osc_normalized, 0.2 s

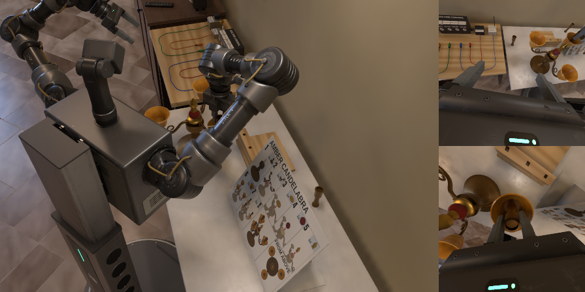R 412 -115 239, 0 0 -100, 11 -99 0, 31. L 478 375 377, 46 -59 -67, -79 -61 -1, 110. Base. Camera -403 -797 1215, 53 45 -72, 64 -77 -1

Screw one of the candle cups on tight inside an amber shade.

[0.000, 0.000, 0.000, -0.001, 0.000, -0.657, 1.00, 0.000, 0.000, 0.000, 0.000, 0.000, 0.000, -1.00, 0.000, 0.000, 0.000]
